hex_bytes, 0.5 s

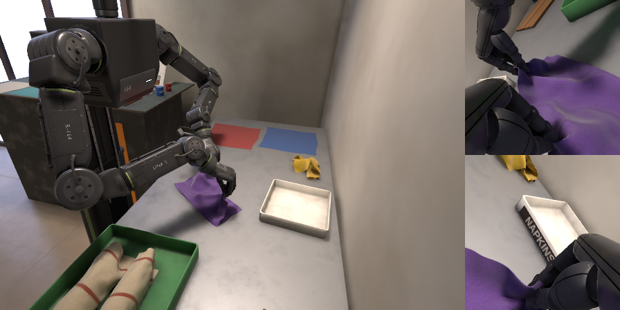R -7 508 696, 7 100 1, 99 -7 15, 0, tips 13 33 106, 19 42 105, 5 42 107, -11 39 102, -23 40 92. L -80 512 827, 3 100 -5, -48 6 88, 0, tips 9 -37 103, 18 -39 104, 4 -42 106, -11 -38 102, -23 -40 92. Base. Camera 1383, 1 48 88, 100 -3 0

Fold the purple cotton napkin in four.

7BD7CE76D7CE7FB838FE88008008008008008008008008008008008008008008008367FD74E83B802872FFF800800800800800800800800800800800800800800800800800800
